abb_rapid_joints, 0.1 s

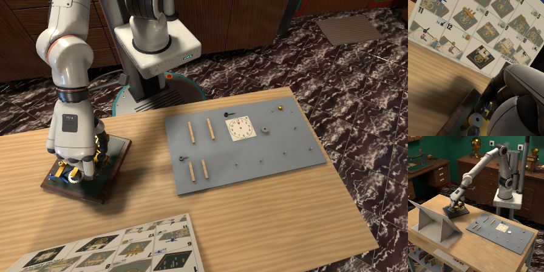R joints 44 10 114 8 22 -25, 515 -380 63, 0 0 -100, 81 -59 0, 12, tips 24 42 154, 25 88 156, 9 63 101, -14 59 90, -30 58 82. Torso joints 391. Base. Camera 870 -300 661, -38 30 -87, 55 83 5
MoveAbsJ [43.6,10.0,114.4,8.3,22.2,-25.0], vmax, fine, tool0;
g_MoveTo 11.8;
Set_thumb [24.0,42.1,154.4];
Set_index [25.4,87.8,155.9];
Set_middle [9.2,62.6,101.1];
Set_ring [-13.6,58.9,90.2];
Set_little [-30.4,57.8,81.7];
Set_torso [391.1];
Set_base [0.0,0.0,0.0];

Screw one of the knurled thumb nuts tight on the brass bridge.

MoveAbsJ [43.6,10.0,114.3,8.1,22.1,-24.8], vmax, fine, tool0;
g_MoveTo 16.0;
Set_thumb [18.5,39.6,154.4];
Set_index [30.4,90.3,155.9];
Set_middle [9.2,62.6,100.9];
Set_little [-30.0,57.8,81.3];
